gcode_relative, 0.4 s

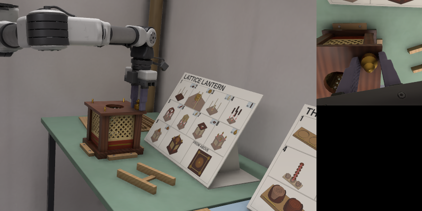R 653 -188 166, 0 0 -100, 24 -97 0, 33. Base. Camera 160 -1197 420, 48 85 -22, 88 -47 9

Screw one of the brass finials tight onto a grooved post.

G91 G1 X0.0 Y0.0 Z0.0 A-0.1 B0.0 C50.4 S32.6
